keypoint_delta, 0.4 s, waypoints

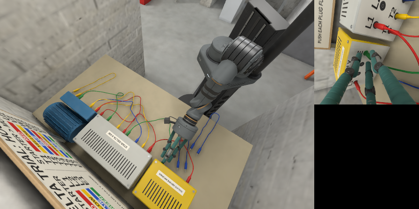R 60 698 70, -48 54 -69, -56 42 72, 28. Base. Camera 831, 2 90 45, 100 -3 0

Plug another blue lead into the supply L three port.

R523462533545502486526505481
